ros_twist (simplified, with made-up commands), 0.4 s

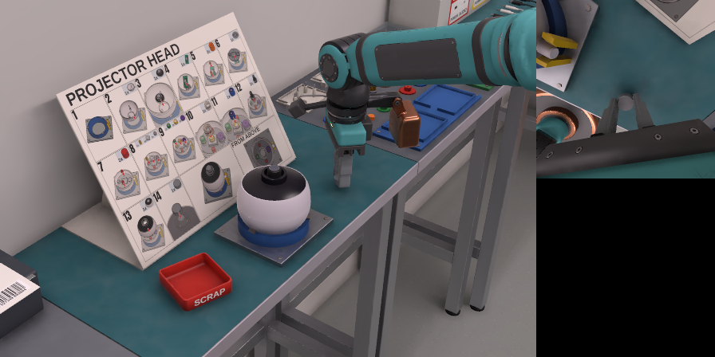R 652 -127 29, 0 0 -100, 79 -62 0, 27. Camera -72 837 803, 57 -61 -55, -73 -69 1

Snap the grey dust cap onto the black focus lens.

twist: {linear: {x: 0.000, y: 0.129, z: 0.150}, angular: {x: 0.00, y: 0.00, z: 0.00}}
gripper: {position: 0.000}
